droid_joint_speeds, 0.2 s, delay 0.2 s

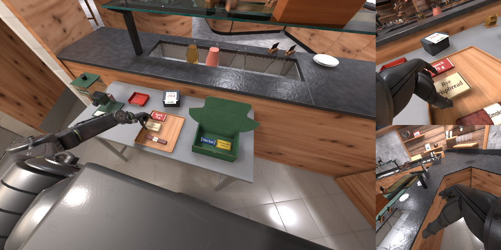R joints 10 135 16 118 -96 71 -28, 478 -374 1445, 82 8 -57, 3 -99 -10, 81, tips 13 -10 103, 18 89 104, 3 90 105, -11 90 102, -24 88 86. L joints 10 63 -37 79 98 -24 -9, 479 392 853, 3 -41 -91, -100 -5 -1, 48, tips 13 3 104, 13 -81 105, 5 -36 62, -8 -34 55, -18 -32 50. Torso joints 844. Base. Head 17 56. Camera 120 22 1502, 53 17 -83, 30 -95 0

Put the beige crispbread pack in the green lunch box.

[0.00, 0.00, 0.00, 0.00, 0.00, 0.00, 0.00, 0.00, 0.000, 0.000, 0.000, 0.000, 0.000, 0.000, 0.000, 0.000, 0.000, 0.000, 0.000, 0.000, 0.000, 0.000, 0.000, 0.06, -0.32, -0.03, -0.30, -0.04, 0.02, -0.21, 0.39, 0.000, 0.000, 0.000, 0.000, 0.000, 0.000, 0.000, 0.000, 0.000, 0.000, 0.000, 0.000, 0.000, 0.000, 0.000, 0.000, 0.000, 0.000, 0.00, 0.00, 0.00]
